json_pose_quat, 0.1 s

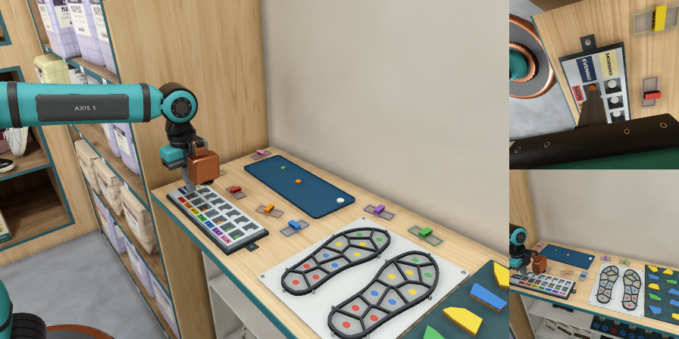R 569 -32 48, 0 0 -100, 99 11 0, 0. Camera 327 -867 523, 41 79 -46, 87 -49 -7
{"arm": {"position": [0.569, -0.032, 0.048], "rotation": [0.002, 0.666, 0.746, -0.001], "gripper": 0.000}}

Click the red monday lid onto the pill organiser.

{"arm": {"position": [0.578, -0.035, 0.054], "rotation": [0.002, 0.616, 0.788, -0.001], "gripper": 0.014}}
